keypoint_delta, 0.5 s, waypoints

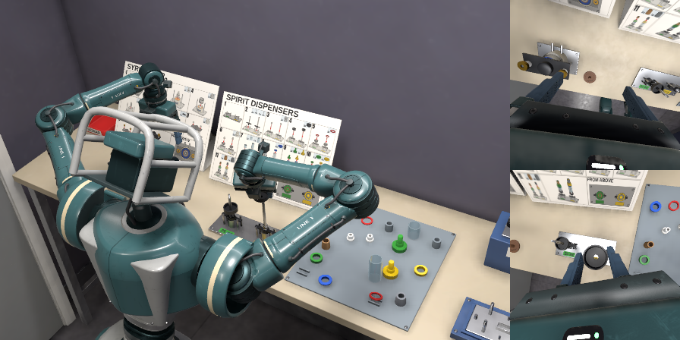R -64 1091 1265, 9 87 48, 99 -1 -17, 43. L -361 1054 1522, 0 100 0, 85 0 -53, 110. Base. Camera 2175, -5 62 78, 100 7 0

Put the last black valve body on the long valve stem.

R504509517504499499495499501 L500500500
